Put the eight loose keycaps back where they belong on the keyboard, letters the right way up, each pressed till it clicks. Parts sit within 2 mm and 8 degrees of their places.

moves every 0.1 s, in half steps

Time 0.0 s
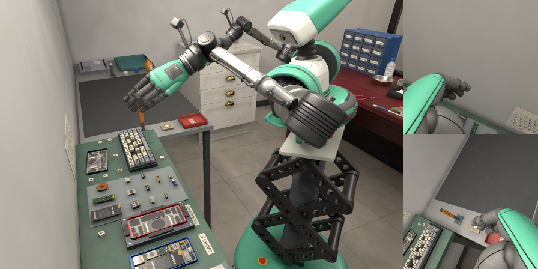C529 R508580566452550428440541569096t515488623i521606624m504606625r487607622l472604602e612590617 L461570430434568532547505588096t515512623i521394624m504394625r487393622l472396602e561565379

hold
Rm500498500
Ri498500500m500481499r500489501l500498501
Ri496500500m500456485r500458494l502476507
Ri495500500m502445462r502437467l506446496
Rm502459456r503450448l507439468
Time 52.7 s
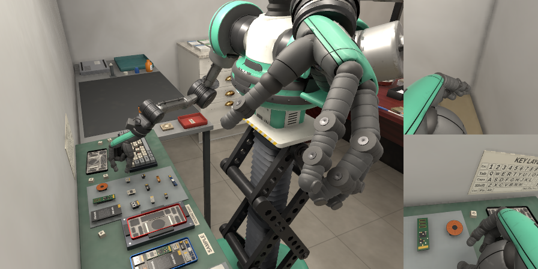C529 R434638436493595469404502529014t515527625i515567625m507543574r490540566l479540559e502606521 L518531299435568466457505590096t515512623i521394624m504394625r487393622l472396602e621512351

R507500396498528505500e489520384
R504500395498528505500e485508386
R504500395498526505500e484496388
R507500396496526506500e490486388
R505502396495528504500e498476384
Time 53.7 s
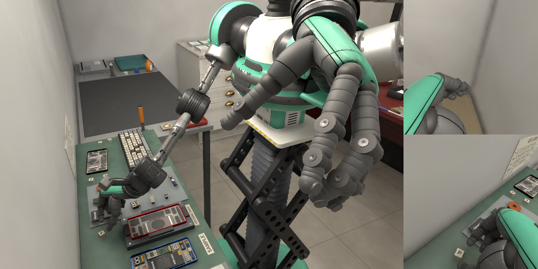C529 R436644384469591471430499571014t515526625i515567625m507543574r490540566l479540559e495593462 L518531298435568466457505590096t515512623i521394624m504394625r487393622l472396602e621512351

R501514488496510502500e500480476
R500508500
hold
R501502502
hold
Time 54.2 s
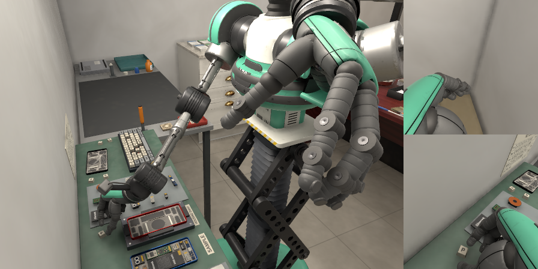C529 R436645384468590471432500573014t515526625i515567625m507543574r490540566l479540559e495591459 L518531299435568466457505590096t515512623i521394624m504394625r487393622l472396602e621512351

R500500500500502500500
hold
R496506500
R484520503500502500500e492486493
R480526505497504499500t500501500i500499500e489482490
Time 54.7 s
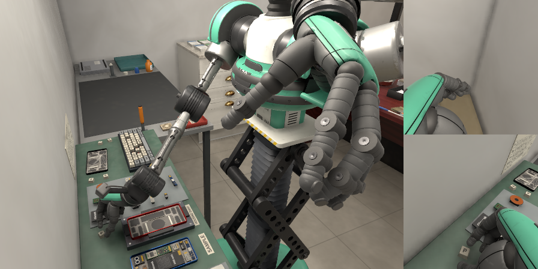C529 R433648384467590471433500574014t515527625i515567625m507543574r490540566l479540559e494589458 L518531299435568466457505590096t515512623i521394624m504394625r487393622l472396602e621512351

R483524506e492488493
R492520506500500500500t500503499i500498499e495494498
R494514507t500501500i500498500e496496500
R496508506e497498499
R499504503e497498499
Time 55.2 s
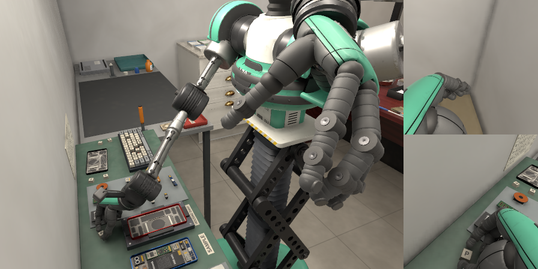C529 R431652385467590471434500575011t516528624i515565625m507543574r490540566l479540559e493587457 L518531299435568466457505590096t515512623i521394624m504394625r487393622l472396602e621512351

Re499500498
hold
Rt499505500i500495500
hold
R500506500i500494500
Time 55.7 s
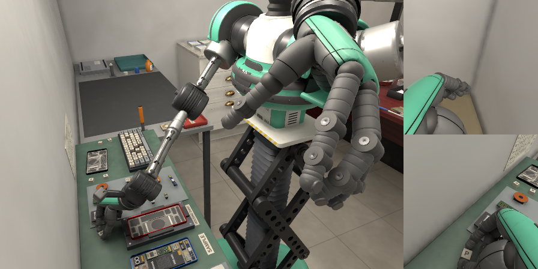C529 R432652385467590471434500575007t516530625i515561626m507544574r490540566l479540559e493587457 L518531299435568466457505590096t515512623i521394624m504394625r487393622l472396602e621512351

Rt499506500i501494500
Rt499506500i501494500
Rt499507499i501493499
Rt500505498
Rt500509497i501491497m500500497r500500497l500500498
Ri501492497
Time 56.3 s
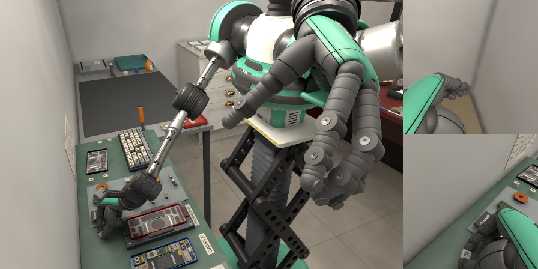C529 R432652385467590470434500575004t516532625i516558626m506544573r490540565l479540559e493587457 L518531299435568466457505590096t515512623i521394624m504394625r487393622l472396602e621512351

Rt500511497i502491497m500500497r500500497l501500497
Rm500500497r500500497
R497506503m500500497r500500497l501500498
Ri501491497m500500497r500500497l500500498
R497496503e489498505
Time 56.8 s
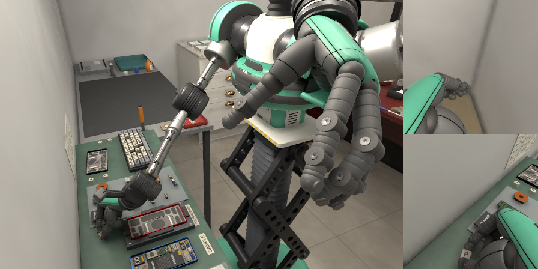C529 R432652385468590470434501575003t516532625i516557626m507544568r490540560l479540555e493587457 L518531299435568466457505590096t515512623i521394624m504394625r487393622l472396602e621512351

R497474503502498499500m500500497r500501498l500501498e475496518
R497454508500490500500t501510498i501492498e466506542
R498446525500482500500t501509498i501493498l500501499
R497452550500478500500t501509498i501492498r499502499
R492464578500476500500t501510497i501490497
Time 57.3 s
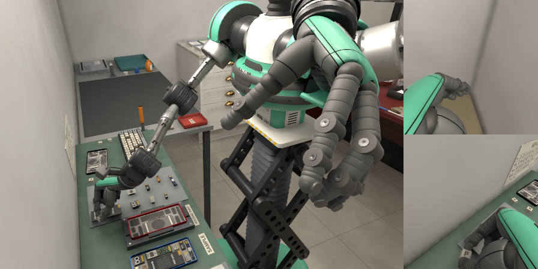C529 R431641392472590467424500565003t515533625i516558626m507544565r490542558l479541553e484590471 L518531298435568466457505590096t515512623i521394624m504394625r487393622l472396602e621512351

R489476595500474500500m500501500
R490488603500472500500m500501499l500500499e471508639
R491496605500474500500e480496639
R489498606499474498500r500500499e491486634
R488500604499474498500e500478630
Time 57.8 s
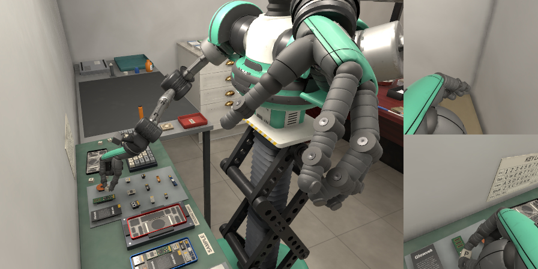C529 R428638420481590460410500544003t516533625i516558626m507545565r490542558l478541552e478591508 L518531299435568466458505590096t515512623i521394624m504394625r487393622l472396602e621512351

R490500603500474500500t501508498i501491497e507466625
R490500603500474500500t501506499i501493498m500499501r500500501l501500501e513456619
R488500604500474500500m500499502r500500502l501500502e519444614
R488500604500474500500t501507498e524436606
R488500604499474498500m500500502e529430597
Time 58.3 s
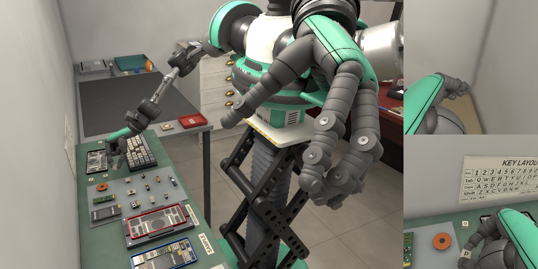C529 R426638448491590457402500521003t516533625i516558626m507544566r490542559l479541554e482578540 L518531299435568466457505590096t515512623i521394624m504394625r487393622l472396602e621512351

R488500604499476498500e531426587
R488500604500476500500
R488500603500474500500
R488500603499474498500
R489502600499474498500
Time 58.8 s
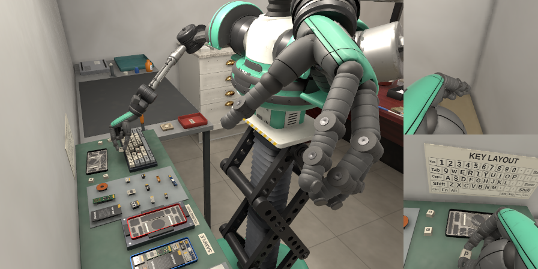C529 R424638474501590456400501500003t516533625i516558626m507544567r490542559l479541554e491558559 L518531299435568466457505590096t515512623i521394624m504394625r487393622l472396602e621512351

R491502595499476498500
R493500585499478498500m500500501r500499501l500499501
R494500564498482501500
R495502546498486501500
R496506539500490500500
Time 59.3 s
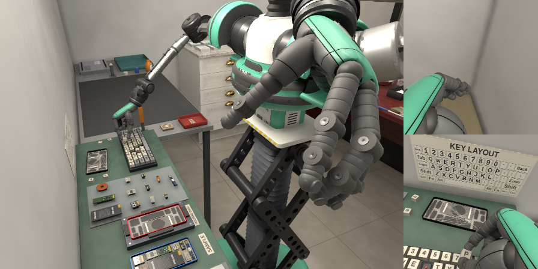C529 R422639496509590457402500481003t516533625i516558626m507544568r490541560l478540555e497548564 L518531299435568466457505590096t515512623i521394624m504394625r487393622l472396602e621512351

R497504537500490500500
R498504538500488500500
R496506539499486498500
R495508537499482498500
R496508530498482501500
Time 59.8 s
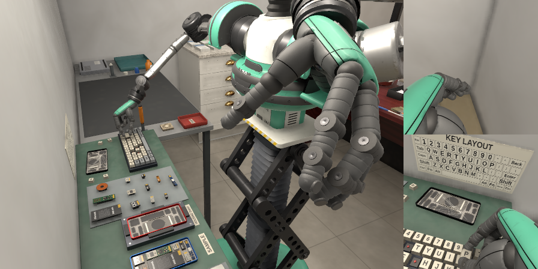C529 R422641506514590458404501471003t516533625i516558626m507544568r490541560l478540555e497548565 L518531299435568466457505590096t515512623i521394624m504394625r487393622l472396602e621512351

R498506519499488503500
R499504507500492500500
R500502500500496500500
hold
hold
hold
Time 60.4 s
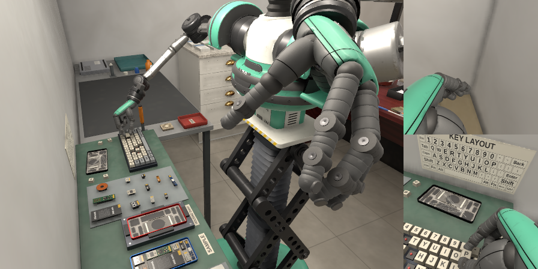C529 R421642508516590459407500464003t516533625i516558626m507544568r490541560l478540555e497549564 L518531299435568466457505590096t515512623i521394624m504394625r487393622l472396602e621512351

R499506503501500502500
R498512505502498504500
R497512503
R498508501
R500506500
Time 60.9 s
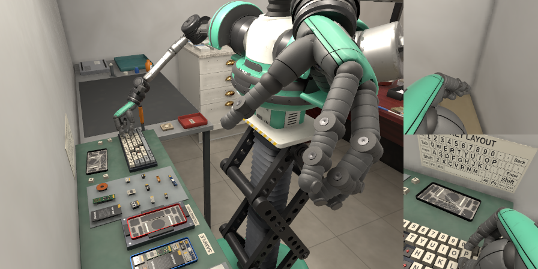C529 R421644509515590460407499463003t516533625i516558626m507544568r490541560l478540555e496550564 L518531299435568466457505590096t515512623i521394624m504394625r487393622l472396602e621512351

Rt501505499i501494498
Rt500502500i500498500
Rt500499500i500501500
Rt500498500i500501500
Rt500497500i500501500
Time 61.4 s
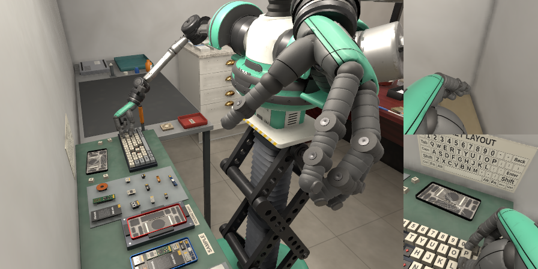C529 R421644509515590460407499464004t516533625i515560627m507544568r490541560l478540555e496550564 L518531299435568466457505590096t515512623i521394624m504394625r487393622l472396602e621512351

Rt500497500i500502500
Rt499493500i499507499m500500501r500500501l500500501
Rt498490500i499508499m500500502r500500502l500500502
Rt498490499i500506499m500499504r500499503l500500503
Rt498492499r500499503
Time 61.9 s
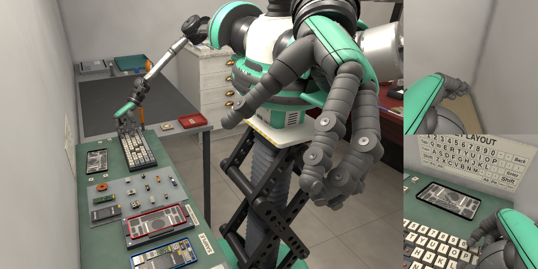C529 R421644509515590460407499464014t516526625i515567626m507544570r490541562l478540556e496550564 L518531299435568466457505590096t515512623i521394624m504394625r487393622l472396602e621512351

Rt498494500m499500502r500499503
Rt498497500i500499500m499500502r500500502l501500501
Rt498499501r500500502l501500501
Rt500505500
Rt501506500l500499501
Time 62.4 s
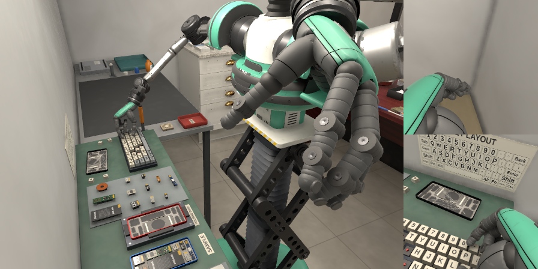C529 R421645509515590460407499464019t514521624i515567626m506543574r490540566l479540559e496550564 L518531299435568466457505590096t515512623i521394624m504394625r487393622l472396602e621512351

R501498502t501500500i500505500
R509494505502500495500
R517488508505500487500
R524488509506500484500
R525494511507500486500
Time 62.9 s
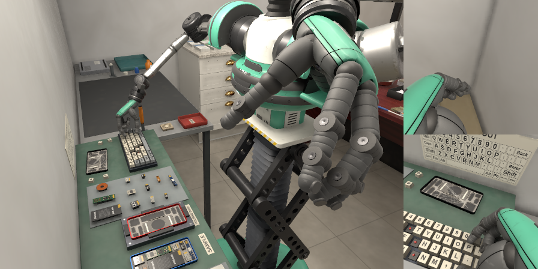C529 R425643511523590463407509464022t515521624i516572626m506543574r490540566l478539559e497548565 L518531299435568466457505590096t515512623i521394624m504394625r487393622l472396602e621512351

R515502509505500491500
R505506502
R499512498
R499518498i499500500
R502524499i499502500
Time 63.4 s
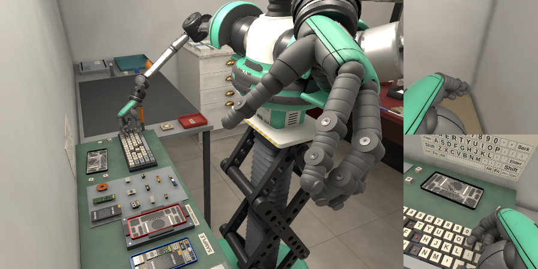C529 R426644511524590463407510464020t515521624i516568625m506543574r490540566l478539559e497548565 L518531299435568466457505590096t515512623i521394624m504394625r487393622l472396602e621512351

R504528500
R507534501i498506501
R507538501i497508502
R510536502i497510503
Ri496513503
Ri496516504
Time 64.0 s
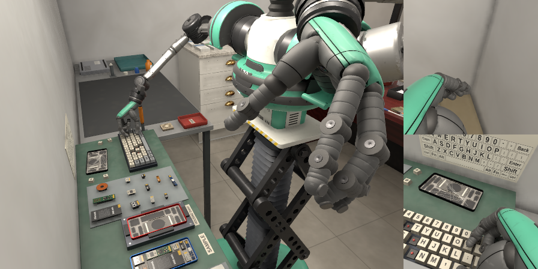C529 R424645510522590463407508464017t515521624i517564623m506543574r490540566l478539559e496549564 L519531298435568466457504590096t515512623i521394624m504394625r487393622l472396602e621512351

Ri495518504
R513530505i495519504
R515508504503502492500i495521503
R512484503506506493500t500504500i497510503
R505478496509516496500i500499500
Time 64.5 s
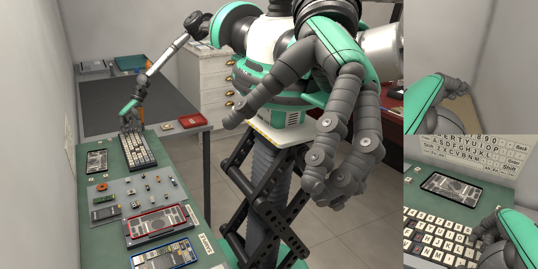C529 R427642511523590464406511468022t515523624i513577627m506543574r490540566l478539559e498546565 L518531299435568466457505590096t515512623i521394624m504394625r487393622l472396602e621512351

R498478486511524499500t500508499i502485498m500500498r500501498l501501498
R501484473511526499500t500508499i502485497m500500497r500500497
R499488465509526500500t500501500i500499499m500501501r500500501l500500501
R495490460508526503500i499503501r500500502
R490494454509530505500i499504501m500500502
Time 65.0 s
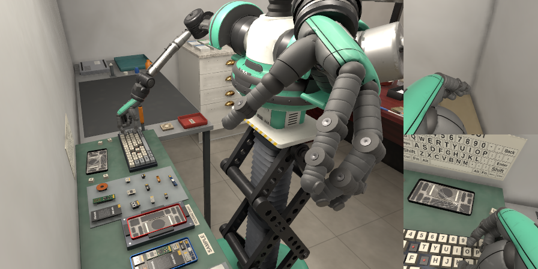C529 R426638502514593467401512492013t515527624i515567626m506544574r490540566l478539560e499545566 L518531299435568466457505590096t515512623i521394624m504394625r487393622l472396602e621512351

R489498448509534505500m500500501
R489498443509536505500
R490498441507536506500
R492498440507536506500e464544470
R493498442505536506500
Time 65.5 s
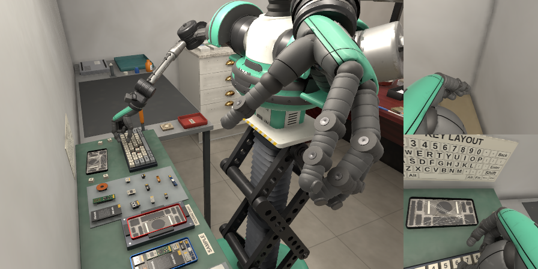C529 R423638486500596471404507525014t515527624i515567625m506543574r490540567l478539560e492555560 L518531299435568466457505590096t515512623i521394624m504394625r487393622l472396602e621512351

R492498440505536506500
R495502441504536505500
R493500442503536505500
R493500442501536506500
R493500442501536506500
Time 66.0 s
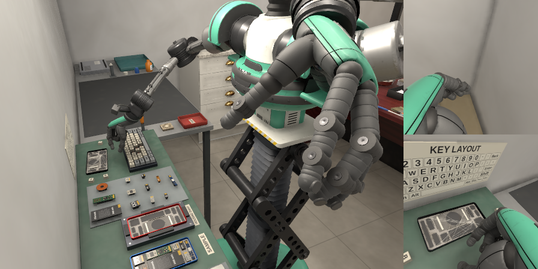C529 R420638470485596475417502556014t515527624i515567625m506543574r490540567l478539560e482570546 L518531299435568466457505590096t515512623i521394624m504394625r487393622l472396602e621512351

R493500442499536507500
R493502442499536507500
R495504441499534507500
R495510441497534508500
R494518443495534509500e488534415
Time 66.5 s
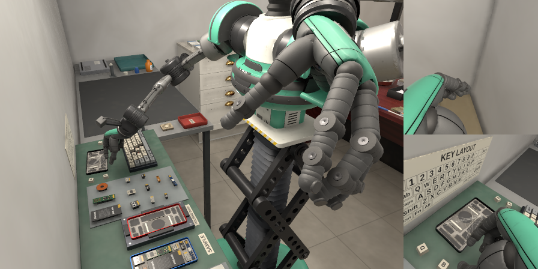C529 R418639456473594480438499578014t515527624i515567625m506543574r490540567l478539560e476583525 L518531299435568466457505590096t515512623i521394624m504394625r487393622l472396602e621512351

R494526452493534510500e494528424
R497530464493532508500
R499524478494524507500
R500514491497514503500
R502506499
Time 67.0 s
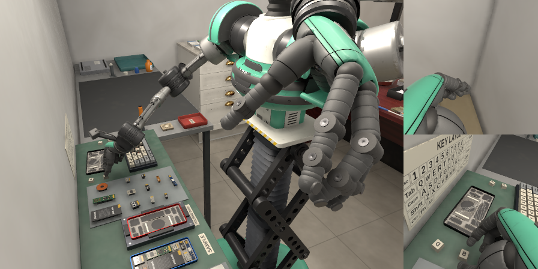C529 R417646448462591483460500592014t515527624i515567625m506543574r490540567l478539560e475588510 L518531299435568466457505590096t515512623i521394624m504394625r487393622l472396602e621512351

hold
hold
hold
R495512503
R489524505499500503500t500501500i500499500
R492526506
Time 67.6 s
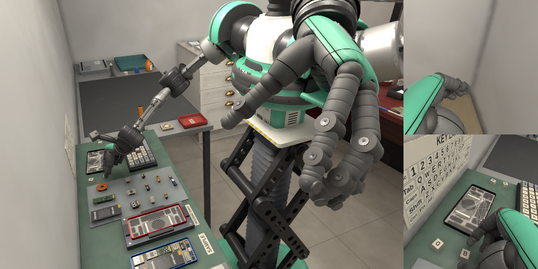C529 R416648448462591483460500591014t515527624i515567625m506543574r490540567l478539560e476589510 L518531299435568466457505590096t515512623i521394624m504394625r487393622l472396602e621512351

R495520509500500500500i500498500
R497516508t500504499i500495499m500500499r500500499l501500499
R498512505t500501500i500499500m501500500l501500500
R499506503m500500501
Rm500500501
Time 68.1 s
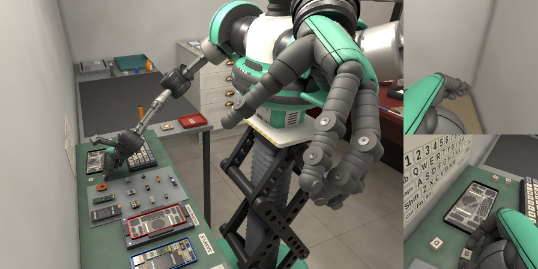C529 R415652450462591483460500591010t515529624i515565625m507543574r490540566l479539560e477590510 L518531299435568466457505590096t515512623i521394624m504394625r487393622l472396602e621512351

hold
Rt500503500i500495500
R500504500
Rt500504500i501494500
Rt500503501i501494500
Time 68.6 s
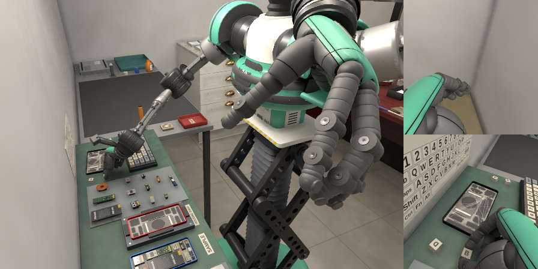C529 R415652450461591483460500592005t515532624i516561626m506543575r490540566l479539560e477590510 L518531299435568466457505590096t515512623i521394624m504394625r487393622l472396602e621512351

Rt500503501i501493500
Rt500499500i500496499
Rt500503498i501493497m500500499l500500499
Rt500506497i501491496m500500497r500500497l500500497
Ri501492497
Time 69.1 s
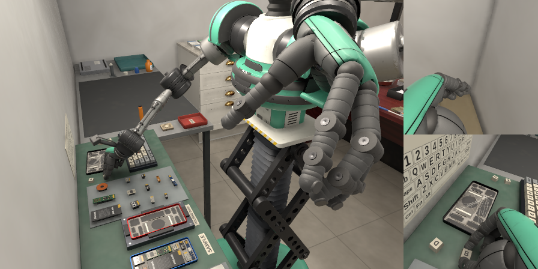C529 R415652450461591483460500591003t516533624i516558625m506544573r490540564l479539558e477590510 L518531299435568466457505590096t515512623i521394624m504394625r487393622l472396602e621512351

R500504500i501493498m500500497r500500497l501500497
Rm500500497r500500497l501500498
hold
Rm500500497r500500497l500500498
R500492500500498500500
R500474500500494500500m500500497r500501498l500501498
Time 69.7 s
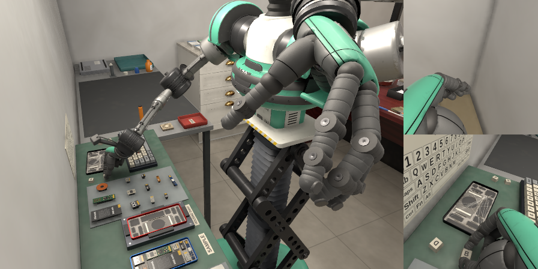C529 R415651450462591483459500591003t515533624i516558625m507544568r490540560l479539554e477590510 L518531299435568466457505590096t515512623i521394624m504394625r487393622l472396602e621512351

R500456504500484500500t500506499i501494498m500500497
R504448514500474500500t500504499i500496499r499502499e490470555
R509454524500466500500m500501500r499501500l500501501
R516466535499462498500m500500502r500500501l500500501
R519478542499460498500
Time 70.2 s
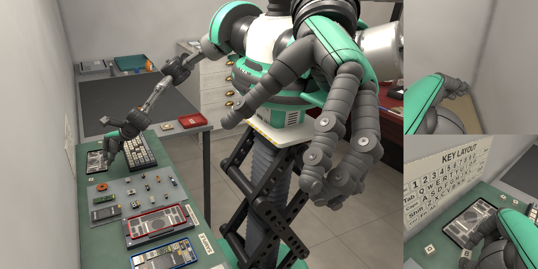C529 R417640454467591474438500578004t515533624i516559626m507544566r490541559l479541554e476583526 L518531299435568466457505590096t515512623i521394624m504394625r487393622l472396602e621512351

R518488544500460500500
R520496544500462500500
R520498544500462500500
R520500544498460501500
R520500544497460499500
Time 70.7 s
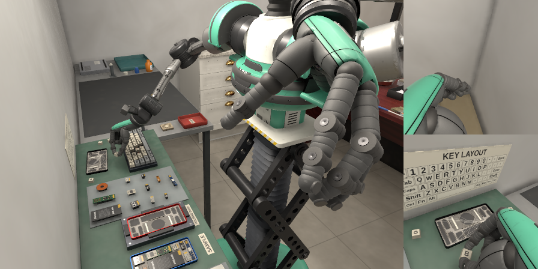C529 R424639467480591463412499547004t515533624i516559626m507544568r490541560l479540554e483571547 L518531299435568466457505590096t515512623i521394624m504394625r487393622l472396602e621512351

R520500544499462498500
R518500544500462500500
R517500543500462500500
R519498542500462500500
R519500542497460499500
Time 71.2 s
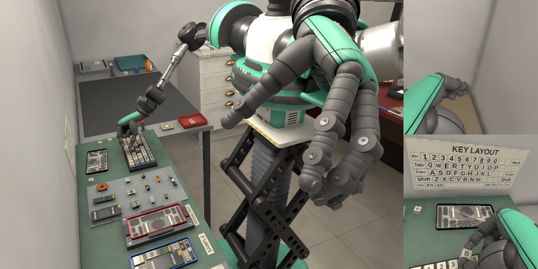C529 R430639478494591459401499512004t515533624i516559626m507544568r490541560l479540554e492556560 L518531299435568466457505590096t515512623i521394624m504394625r487393622l472396602e621512351

R517500543497460499500
R517502543500462500500
R519504542500460500500
R519504536499464498500
R513502525499474498500
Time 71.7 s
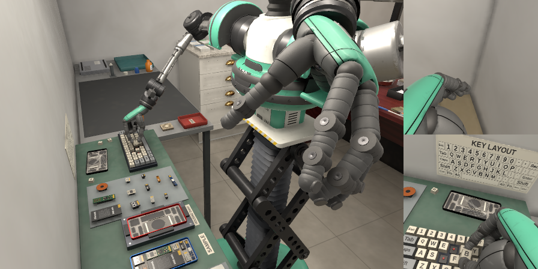C529 R435639488509591459402500480004t515533624i516559626m507544568r490541560l479540554e498546566 L518531299435568466457505590096t515512623i521394624m504394625r487393622l472396602e621512351

R510502517499480498500
R509504516499482498500
R508502516500484500500
R508500512500486500500
R506500508500490500500
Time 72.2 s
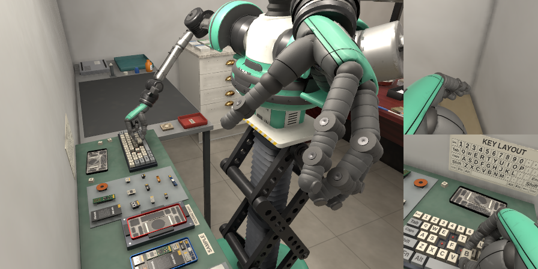C529 R437640493515591461407500464004t515533624i516559626m507544568r490541560l479540554e500544566 L518531299435568466457505590096t515512623i521394624m504394625r487393622l472396602e621512351

R503500505498494501500
R501500502
hold
hold
R502510499503504501500
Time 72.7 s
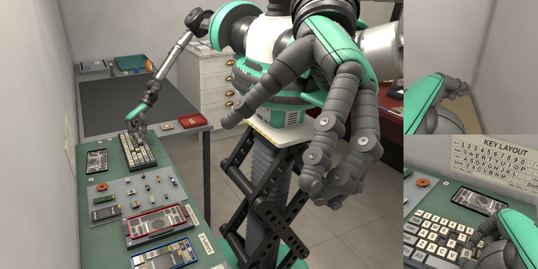C529 R437640494515591460407500463004t515533624i516559626m507544568r490541560l479540554e500543566 L518531299435568466457505590096t515512623i521394624m504394625r487393622l472396602e621512351

R503518497502506504500
R502518495
R501514497
R501510497
R500504500t501503500i501496499r500500501l500500501
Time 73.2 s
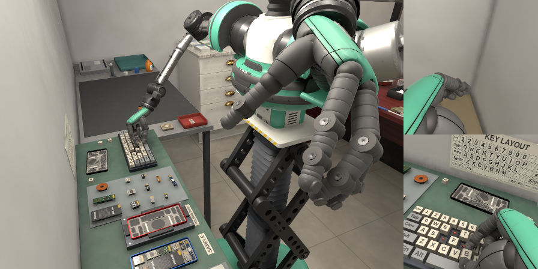C529 R438644493513591460406498465004t515533624i516559626m507544568r490541560l479540554e499546566 L518531299435568466457505590096t515512623i521394624m504394625r487393622l472396602e621512351

Rt500501500i500499500r500500501l500500501
Rt500499500i500501500r500500499l500500499
Rt500498500r500500499l500500499
Rt500497500i500501500
Rt499496500i499502500
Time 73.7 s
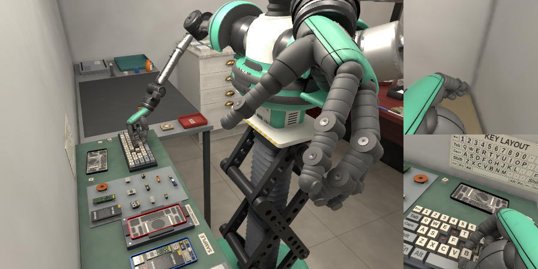C529 R438644493513591460406498465006t516532624i516561626m507544568r490541559l478540554e499546566 L518531299435568466457505590096t515512623i521394624m504394625r487393622l472396602e621512351

Rt499493500i499506499m500500501r500500501l500500501
Rt499492500i499507499m500500502r500500502l500500502
Rt499492501i500505500r500499504l500500503
Rt499493501m500500502r500499505
Rm500500502
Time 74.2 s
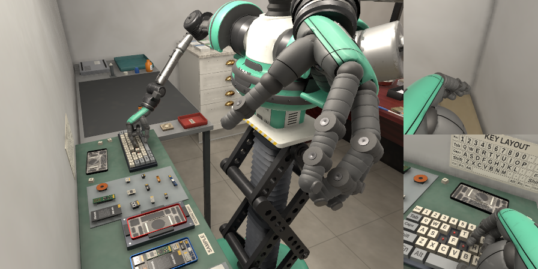C529 R438644493513591460406498465016t515524624i515568626m507544570r491540563l478540557e499546566 L518531299435568466457505590096t515512623i521394624m504394625r487393622l472396602e621512351

R500502500t499495501l501499503
Rm499500502
Rm499500502
Rt499497500m500500502
R501502502t499494500i500503500m500500502r500500501
R509496505502500495500t499492500i500504500
R519488507506500489500t499492500
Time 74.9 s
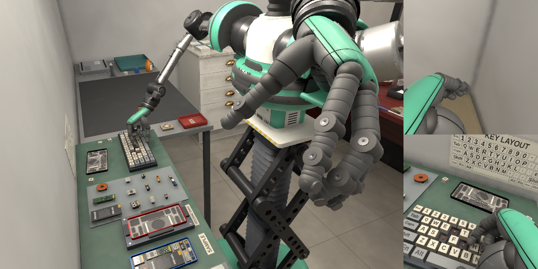C529 R438644493515591461406500465024t515518624i515570626m506544574r491540566l479539560e499545566 L518531299435568466457505590096t515512623i521394624m504394625r487393622l472396602e621512351

R525486506506498484500t500501500
R528492507504498485500t501505500
R518500505502500490500
R505506502t500503500
R501514502
